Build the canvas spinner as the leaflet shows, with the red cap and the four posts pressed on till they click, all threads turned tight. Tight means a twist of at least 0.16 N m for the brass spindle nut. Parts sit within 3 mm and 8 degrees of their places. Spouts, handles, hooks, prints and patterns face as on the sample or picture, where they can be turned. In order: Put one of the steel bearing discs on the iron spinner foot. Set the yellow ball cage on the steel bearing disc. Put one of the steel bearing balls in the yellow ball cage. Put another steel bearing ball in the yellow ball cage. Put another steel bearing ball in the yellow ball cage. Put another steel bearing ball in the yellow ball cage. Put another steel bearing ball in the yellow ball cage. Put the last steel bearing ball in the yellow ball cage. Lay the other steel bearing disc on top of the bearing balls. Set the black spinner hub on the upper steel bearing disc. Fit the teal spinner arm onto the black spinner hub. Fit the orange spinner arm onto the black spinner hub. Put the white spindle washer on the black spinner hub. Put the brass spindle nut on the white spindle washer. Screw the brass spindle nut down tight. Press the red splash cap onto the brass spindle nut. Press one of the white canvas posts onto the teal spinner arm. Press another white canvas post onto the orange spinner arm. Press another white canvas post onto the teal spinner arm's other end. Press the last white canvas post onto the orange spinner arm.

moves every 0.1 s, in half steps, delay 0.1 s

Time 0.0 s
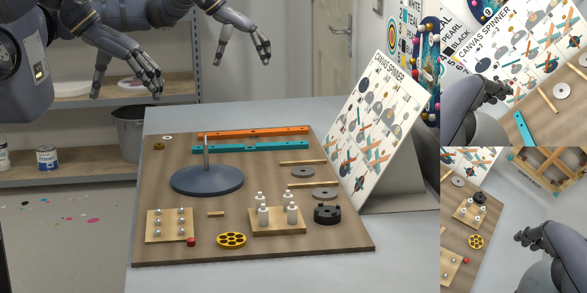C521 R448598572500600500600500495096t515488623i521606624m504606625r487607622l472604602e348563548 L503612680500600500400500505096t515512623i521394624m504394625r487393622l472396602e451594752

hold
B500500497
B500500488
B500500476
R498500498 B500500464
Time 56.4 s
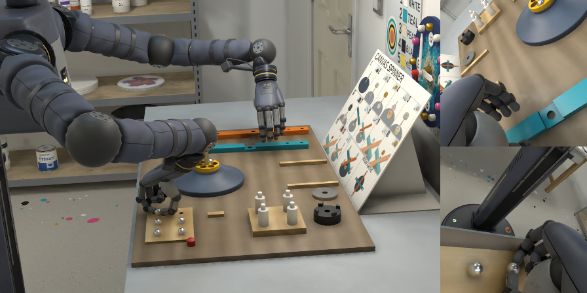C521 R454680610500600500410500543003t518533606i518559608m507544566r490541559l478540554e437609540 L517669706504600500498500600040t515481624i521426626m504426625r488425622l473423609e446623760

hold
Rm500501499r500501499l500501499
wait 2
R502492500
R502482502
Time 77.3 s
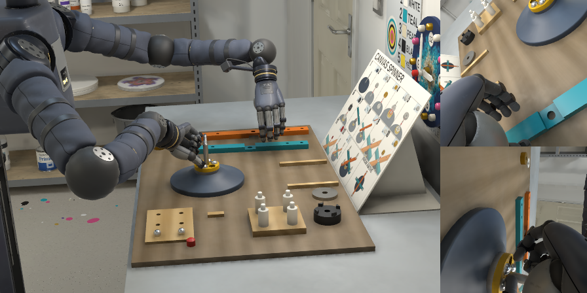C521 R478667654572566520473500596010t518529606i518565608m506544573r490539563l478540557e434626545 L517669706504600500498500600040t515481624i521426626m504426625r488425622l473423609e446623760

R492482446493494515500l501499502
R492492422488490523500
R493496414487490528500
R493498416487490530500
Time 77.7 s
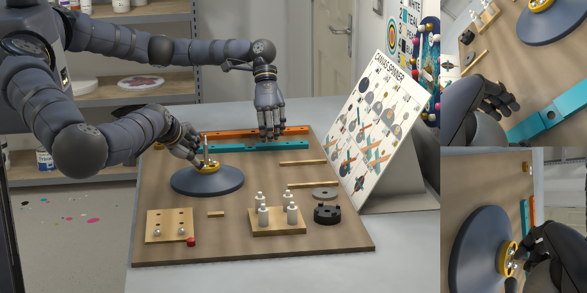C521 R476664642563576519468502595013t517527606i517567608m506544574r490540566l479539559e431613538 L517669706504600500498500600040t515481624i521426626m504426625r488425622l473423609e446623760

R493500414487490530500
R493500412487488530500
R493500410485488532500e472474485
R493500410485488532500
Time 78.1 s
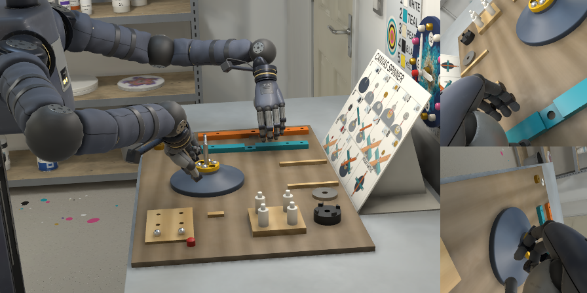C521 R474664623543589516460503592013t517527606i517567608m506544574r490540566l479539559e423602531 L517669706504600500498500600040t515481624i521426626m504426625r488425622l473423609e446623760

R493500410485488532500
R491502410485488532500
R491504410485488530500
R493506410485488530500
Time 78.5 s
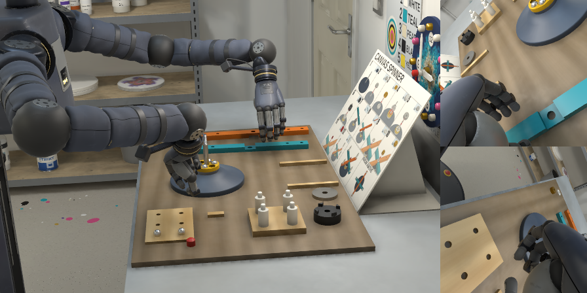C521 R471665603521597509451502587013t517527606i517567608m506544574r490540566l479539559e419599529 L517669706504600500498500600040t515481624i521426626m504426625r488425622l473423609e446623760

R493516416485488530500
R494528424487488528500
R494536446490492519500
R495536474
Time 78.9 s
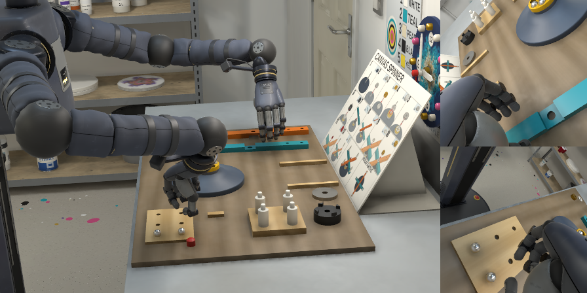C521 R469669586501600501444500583013t517527606i517567608m506544574r490540566l479539559e420600529 L517669706504600500498500600040t515481624i521426626m504426625r488425622l473423609e446623760

R497524490
hold
hold
R503516506e508498503
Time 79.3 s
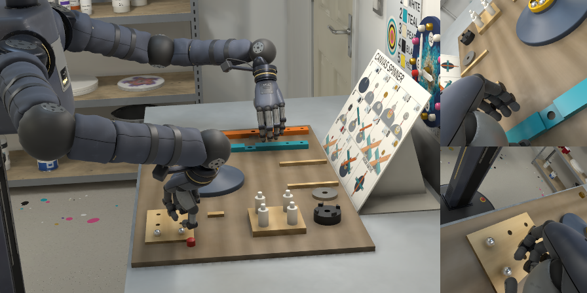C521 R468673584499600500443500583013t517527606i517567608m506544574r490540566l479539559e421601530 L517669706504600500498500600040t515481624i521426626m504426625r488425622l473423609e446623760

R503532510e515502507
R503534508
R500526502
R500512500
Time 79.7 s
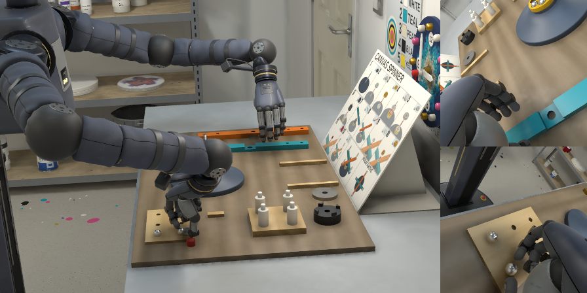C521 R469679585499600500443500583013t517527606i517567608m506544574r490540566l479539559e423602531 L517669706504600500498500600040t515481624i521426626m504426625r488425622l473423609e446623760

Rt501500500
hold
Rt501505500i501495500
hold
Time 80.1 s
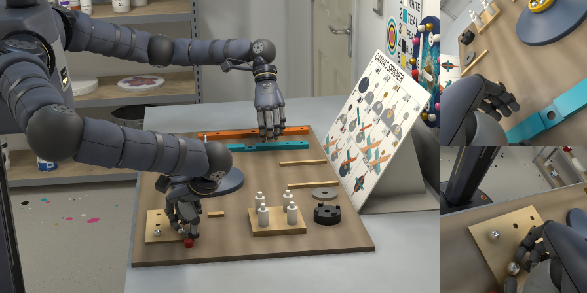C521 R469680585499600500443500582013t517527606i517567608m506544574r490540566l479539559e424602531 L517669706504600500498500600040t515481624i521426626m504426625r488425622l473423609e446623760

Ri500495500
Rt500502500i500495500
Ri501495500
Rt500502500i500499500
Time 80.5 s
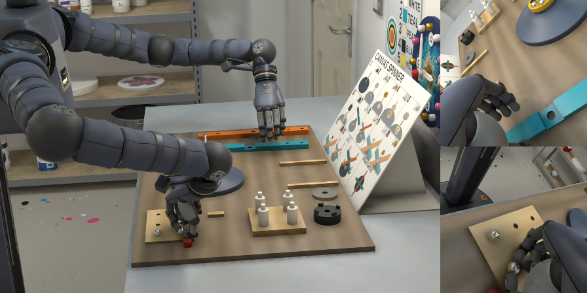C521 R469680585499600500443500582005t518532606i518561608m506543574r490540566l479539559e423602531 L517669706504600500498500600040t515481624i521426626m504426625r488425622l473423609e446623760

Rt500499499i500499499
Rt500502498i500497498m500500498r500501498l500500498
Rm500500497r500500497
Ri501496499m500500497l501500497
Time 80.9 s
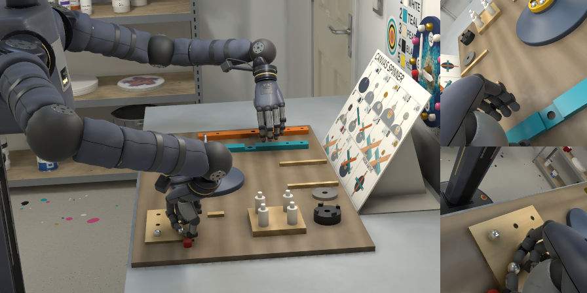C521 R469680585499600500443500582004t518532605i518560607m506544573r490540565l479539558e423602531 L517669706504600500498500600040t515481624i521426626m504426625r488425622l473423609e446623760

Ri501496499m500500497r500500497
Rt500502500i501495499m500500497r500500497l501501498
Rm500500497r500500497l500500498
R500496500m500500497r500500497l500500498
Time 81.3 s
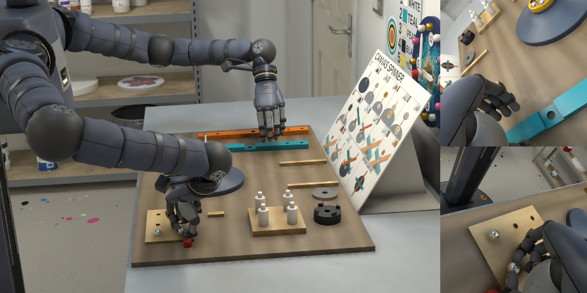C521 R469680585499600500443500582003t518533606i519559608m506544569r491540561l479540555e423602531 L517669706504600500498500600040t515481624i521426626m504426625r488425622l473423609e446623760

R500490500
R503476506500502500500m500500497r499501498l500501498
R504460518500508500500
R505458532500516502500
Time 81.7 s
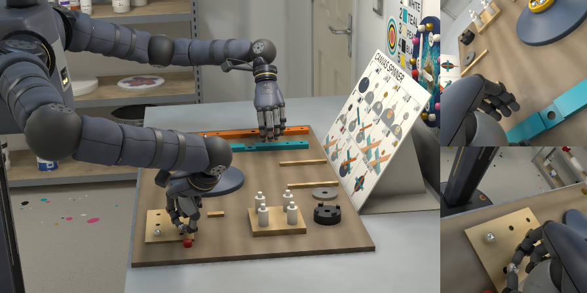C521 R469676586499600500445500583003t517533606i519559608m506544565r490540558l479540553e423602531 L517669706504600501498500600040t515481624i521426626m504426625r488425622l473423609e446623760

R511466545501528506500m500501500r500502499
R514476555501534506500
R514484559501536506500
R514488561503536506500
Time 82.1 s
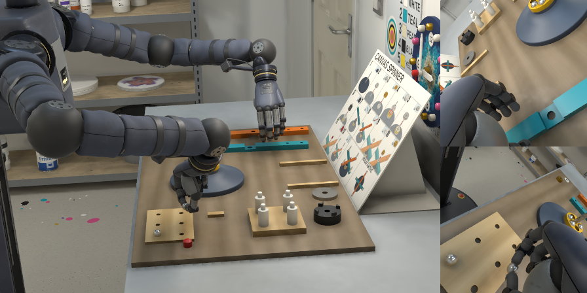C521 R471669596496600500463498593004t517533607i519559608m506545565r490542557l479541552e424601531 L517669706504600501498500600040t515481624i521426626m504426625r488425622l473423609e446623760

R514492561503536506500
R512494561501538506500e517498508
R512494561501538506500e519496510
R514494561501536506500e521494510
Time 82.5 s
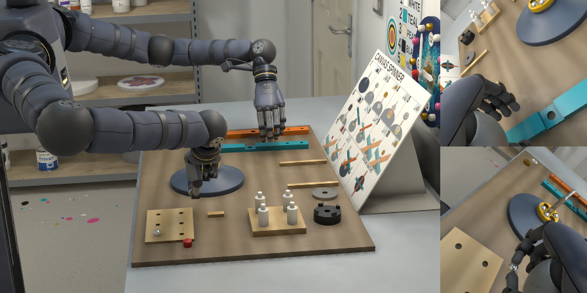C521 R474668610491600502491497600004t517533607i519559608m506545565r490542557l479541552e427601533 L517669706504600501498500600040t515481624i521426626m504426625r488425622l473423609e446623760

R514494561501536506500e524500514
R514494561500536504500e524498514
R512494561502536504500
R512494561503538506500
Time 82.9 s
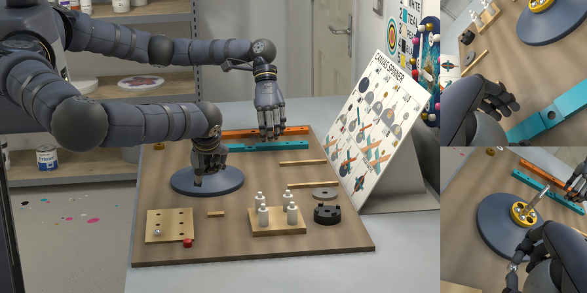C521 R477666623488599505518497598004t517533607i519559608m506545565r490542557l479541552e433600536 L517669706504600501498500600040t515481624i521426626m504426625r488425622l473423609e446623760

R514494559501538506500
R514494561501536506500
R514494561501536506500
R512494561501538506500
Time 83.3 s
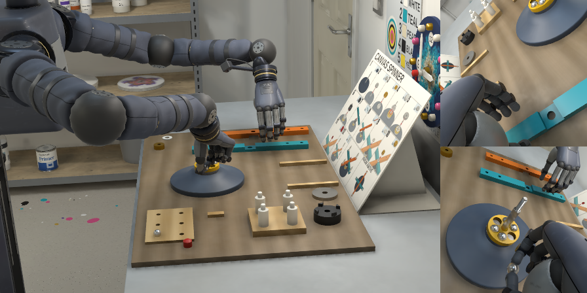C521 R480665637486599510544498590004t517533607i519559608m506545565r490542557l479541552e440600541 L517669706504600501498500600040t515481624i521426626m504426625r488425622l473423609e446623760

R512494561501538506500
R512500553501532506500
R510508539500522504500
R506508523500514502500e518504520
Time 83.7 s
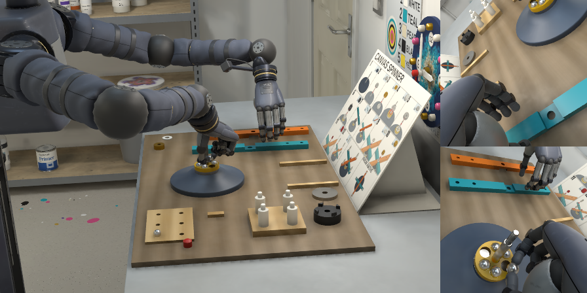C521 R483665649484598513565500576004t517533607i519559608m506545565r490542557l479541552e448600549 L517669706504600500498500600040t515481624i521426626m504426625r488425622l473423609e446623760

R501504510
hold
hold
hold
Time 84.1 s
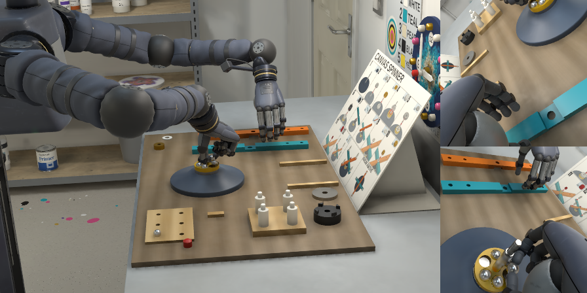C521 R483666651484598514568500573004t517533607i519559608m506545565r490542557l479541552e451601551 L517669706504600500498500600040t515481624i521426626m504426625r488425622l473423609e446623760

R502506500
R504512498
R502512498
R500510498t501502498i500497498
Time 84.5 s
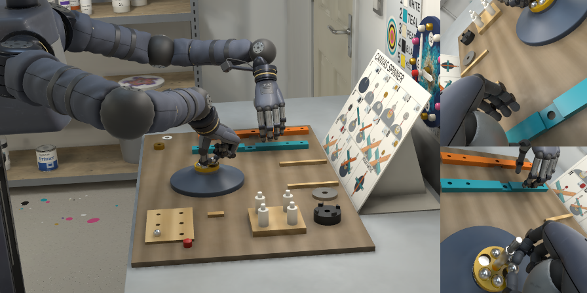C521 R484667651484598514568500574004t517533607i519559608m506545565r490542557l479541552e451601551 L517669706504600500498500600040t515481624i521426626m504426625r488425622l473423609e446623760

Rt500501500i500499500
R500502500t500499500i500501500
Rt499497500i500502500
Rt500496501i500503500
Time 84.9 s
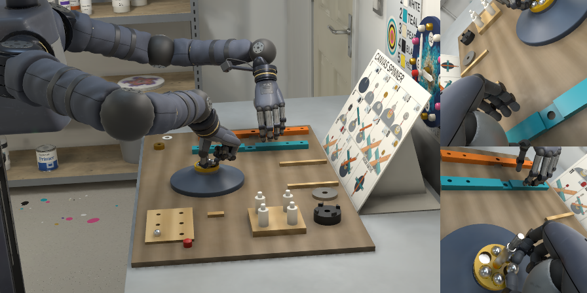C521 R484668651484598514568500574005t518532607i518560609m506545565r490542557l479541552e451602552 L517669706504600500498500600040t515481624i521426626m504426625r488425622l473423609e446623760

Rt500496500i500504500
Rt500499500i500504500m500499504r500500502l500499502
Ri499502499m500500506r500497504l501498503
Rm500499507r500498506l500499505
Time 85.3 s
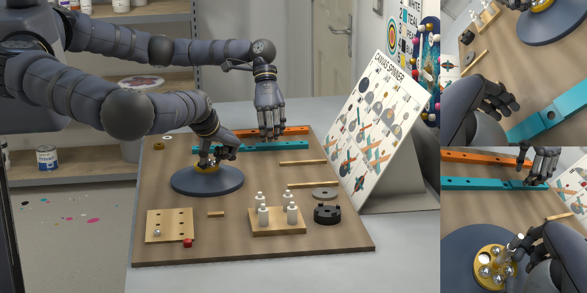C521 R484668651484598514568500574011t518528607i518565608m506544567r490542558l478540553e451602552 L517669706504600500498500600040t515481624i521426626m504426625r488425622l473423609e446623760

Rm500500505
Rr500501503l500500503
Rm500500502r500500502
Rr500500502l501500502
R498498498
R495488490500496500500r500500501l500500501
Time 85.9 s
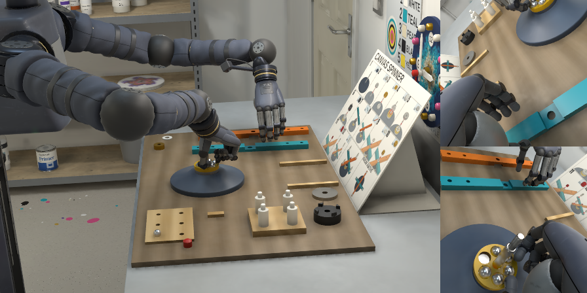C521 R484668651484598514568500574010t517529607i517565608m506543574r490540565l479539559e451602552 L517669706504600500498500600040t515481624i521426626m504426625r488425622l473423609e446623760

R492478481500492498500
R487482469502480496500
R482492460502468496500t500498500i500502500
R481496456502464496500
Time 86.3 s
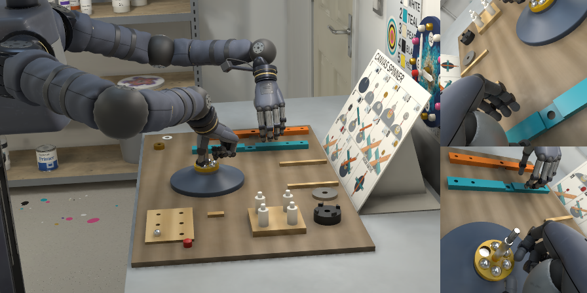C521 R482665647485598513562499579010t517529607i517565608m506543574r490540566l478539560e448600548 L517669706504600500498500600040t515481624i521426626m504426625r488425622l473423609e446623760

R481498456502462496500
R481498456502462496500
R481500456500462496500
R481500456500462496500
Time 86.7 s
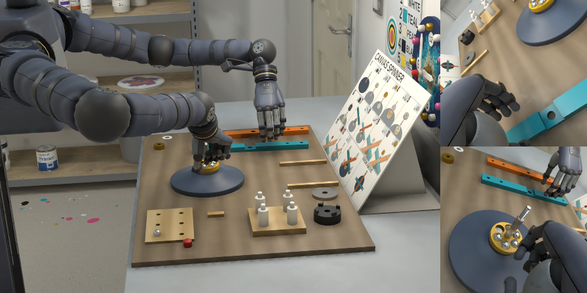C521 R478665637485598510538496592013t517527607i517567608m506543574r490540566l478539560e441599542 L517669706504600500498500600040t515481624i521426626m504426625r488425622l473423609e446623760

R479500456502462496500
R479502454502462496500
R481502454499462494500
R481500456499462494500e485496490
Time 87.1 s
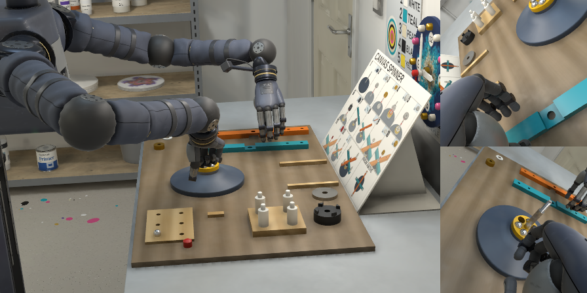C521 R474665627486599507511495599013t517527607i517567608m506543574r490540566l478539560e435601538 L517669706504600500498500600040t515481624i521426626m504426625r488425622l473423609e446623760

R481500456500462496500e487496491
R481500456502462496500e487494491
R479500456502462496500e487496491
R481500454500462496500
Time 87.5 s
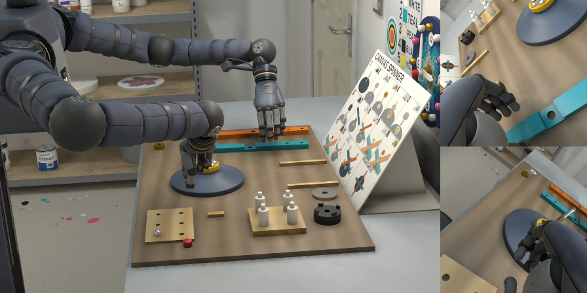C521 R470665617488599504482494598013t517527607i517567608m506543574r490540566l478539560e432600535 L517669706504600500498500600040t515481624i521426626m504426625r488425622l473423609e446623760

R481500456500462496500
R479500456500464496500
R479500456500464496500
R481500456500462496500
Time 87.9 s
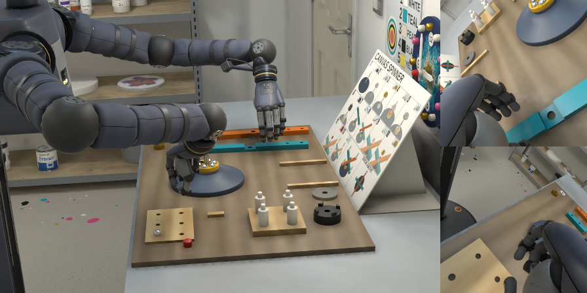C521 R465665607491600501455495589013t517527607i517567608m506543574r490540566l478539560e429600534 L517669706504600500498500600040t515481624i521426626m504426625r488425622l473423609e446623760

R481500456502462496500
R481502454502464496500
R479504454499464494500
R479506456499462494500
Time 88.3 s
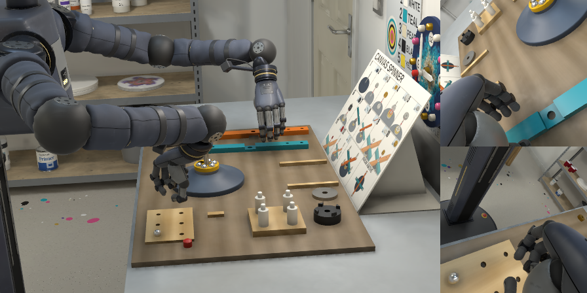C521 R461665597495600501432496573013t517527607i517567608m506543574r490540566l478539560e426600532 L517669706504600500498500600040t515481624i521426626m504426625r488425622l473423609e446623760

R482508458500462496500
R482514458500464496500
R482520462500468496500
R487528471500480498500e496498498
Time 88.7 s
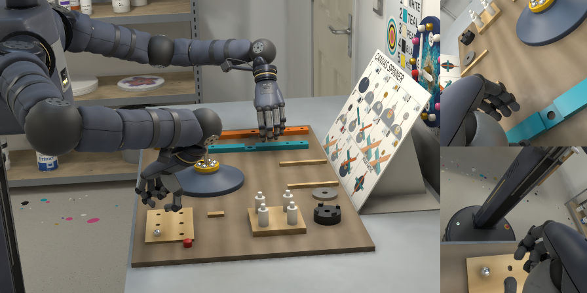C521 R457667587499600500414499551013t517527607i517567608m506543574r490540566l478539560e423599531 L517669706504600500498500600040t515481624i521426626m504426625r488425622l473423609e446623760

R492532485
R499522494
R500508498
hold
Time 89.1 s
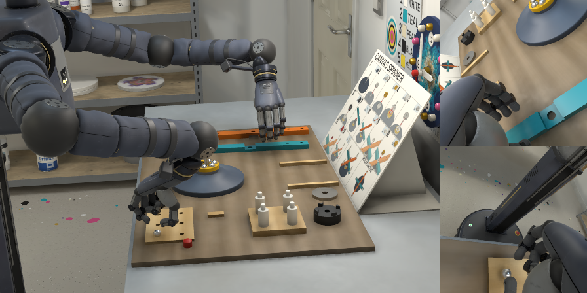C521 R455673583500600500410500543013t517527607i517567608m506543574r490540566l478539560e422600530 L517669706504600501498500600040t515481624i521426626m504426625r488425622l473423609e446623760

hold
hold
R501516506
R503532512
R503534510
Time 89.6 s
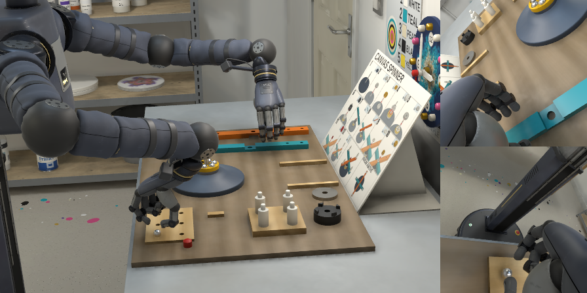C521 R456674583500600500410500543013t517527607i517567608m506543574r490540566l478539560e423600531 L517669706504600500498500600040t515481624i521426626m504426625r488425622l473423609e446623760

R500524504
R500512500
hold
hold
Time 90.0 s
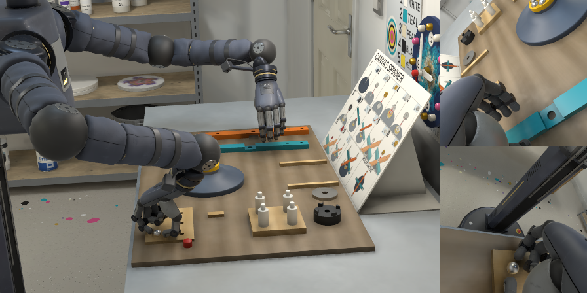C521 R456680585500600500410500543013t517527607i517567608m506543574r490540566l478539560e425602532 L517669706504600500498500600040t515481624i521426626m504426625r488425622l473423609e446623760

Rt500505500i500496500
Ri500495500
Ri500495500
Ri501495500
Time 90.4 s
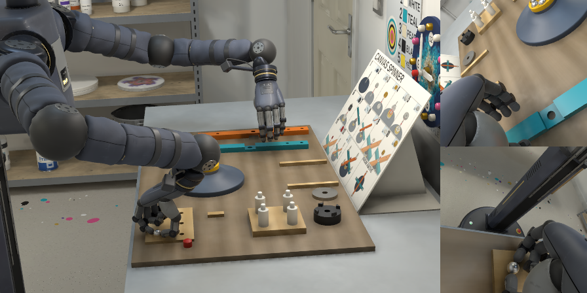C521 R456680585500600500410500543007t517531607i518563608m506543574r490540566l478539560e425602532 L517669706504600500498500600040t515481624i521426626m504426625r488425622l473423609e446623760

Rt500501500i501495500
Rt500502500i500497500
Rt500499499i500499499
Rt500501498i500497498m500500498r500500499l500500498
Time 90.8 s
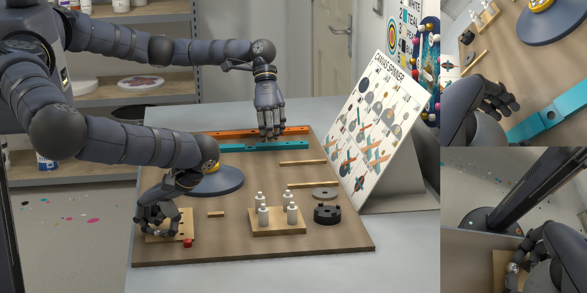C521 R456679585500600500410500543004t517532607i518560608m506543574r490540566l478539560e425602532 L517669706504600500498500600040t515481624i521426626m504426625r488425622l473423609e446623760

Rt501502498i501496498m500500497r500500497l501500497
Rt501503499m500500497
Rt500503499m500500497r500500497l501501497
Ri501496499m500500497r500500497
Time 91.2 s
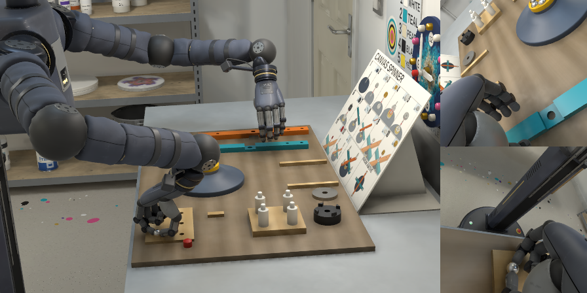C521 R456679585500600500410500543004t518533606i518559607m506543571r490540563l479539557e425602532 L517669706504600500498500600040t515481624i521426626m504426625r488425622l473423609e446623760

Rm500500497r500500497l500500498
Rm500500497r500500497l500500498
R500494500
R500482502m500500497r500501498l500501498
